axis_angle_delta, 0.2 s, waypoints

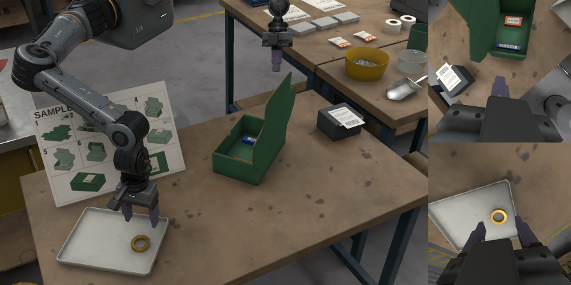R 449 -551 97, 0 0 -100, 97 26 0, 66. L 497 149 232, 21 -40 -89, -98 -9 -19, 0. Base. Camera 1081 -1152 1002, -43 66 -61, 85 53 -2

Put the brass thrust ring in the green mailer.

right position: -0.4 -2.0 -0.6; rotation: -0.10 -0.03 1.00 5.0
left position: 0.0 0.0 0.0; rotation: -0.09 -0.23 0.97 0.8
base: 0.0 0.0 0.0
